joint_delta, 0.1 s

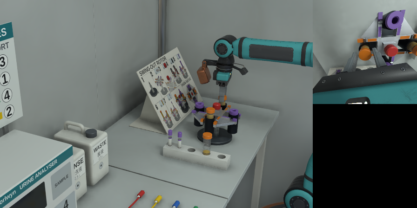R joints -1 -19 113 0 86 -14, 456 6 998, 0 0 -100, -26 97 0, 45. Camera -252 1646 1730, 49 -77 -40, -84 -54 1

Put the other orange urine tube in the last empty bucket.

R500500498500502500500
